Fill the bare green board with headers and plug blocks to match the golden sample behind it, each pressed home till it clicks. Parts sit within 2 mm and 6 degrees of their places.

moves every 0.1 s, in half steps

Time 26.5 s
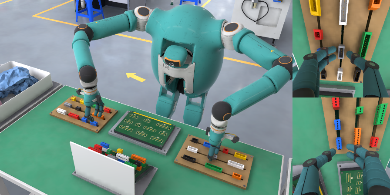C535 R441701496502600504545495589026t500478645i512521647m488521647e424630566 L571709446503600504456505410025t500522646i512479646m488479646e631624476

hold
hold
hold
Lt500494500i500504500m500504500
hold
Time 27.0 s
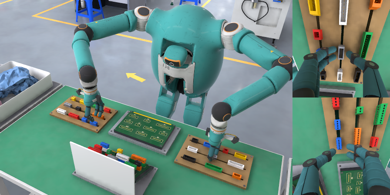C535 R441701496502600504545495589026t500478645i512521647m488521647e424630566 L571710446503600504456505410022t500519646i512481646m488481646e631624476

Lt500494500i500505500m500505500
Lt500494500i500505500m500505500
Lt500494500i500505500m500505500
Lt500497500i500505500m500505500
Lt500496498i500503499m500503499
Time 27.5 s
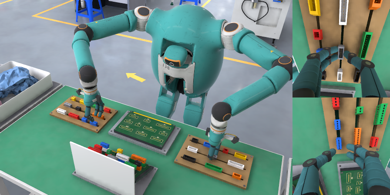C535 R441701496502600504545495589026t500478645i512521647m488521647e424630566 L571710446503600504456505410012t500514647i512485647m488485647e631624476

Lt500490495i500507497m500507497
Lt500484492i500511495m500511495
Lt500484492i500512495m500512495
Lt500484492i500512495m500512495
